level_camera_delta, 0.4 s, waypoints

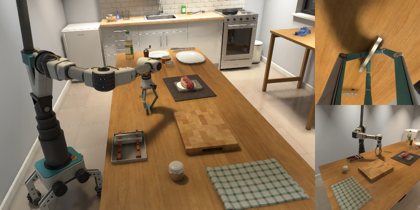R -84 768 1407, 3 100 0, -99 3 -11, 25, tips 0 -4 199, 22 15 200, -21 16 200. Base. Camera 783, -2 47 88, 100 4 0

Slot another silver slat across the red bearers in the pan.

R500486500500500500485t500517494i493487497m506487497 B500500500
